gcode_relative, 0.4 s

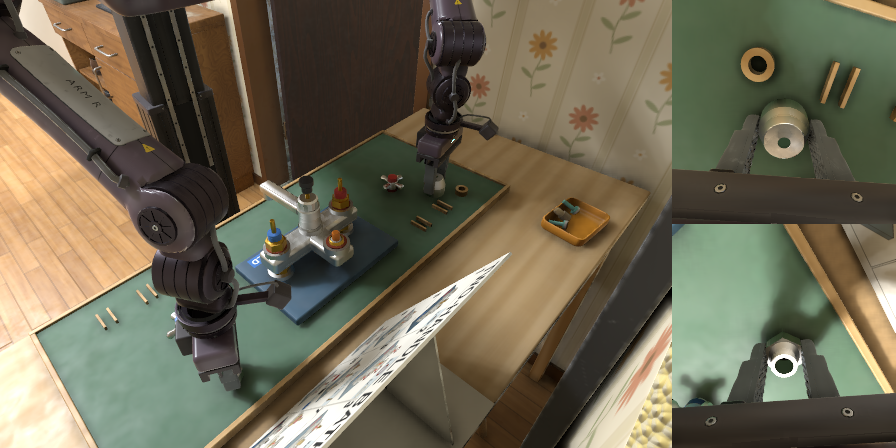R 580 -231 32, 0 0 -100, 92 -40 0, 29. L 470 312 37, 0 0 -100, 28 -96 0, 43. Base. Camera 934 -297 580, -60 45 -66, 62 78 -4

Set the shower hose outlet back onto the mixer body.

T1 G91 G1 X-11.4 Y44.7 Z42.1 A-0.1 B-0.1 C11.0 S0.0
T2 G91 G1 X0.0 Y0.0 Z0.0 A0.0 B0.0 C0.0 S33.4
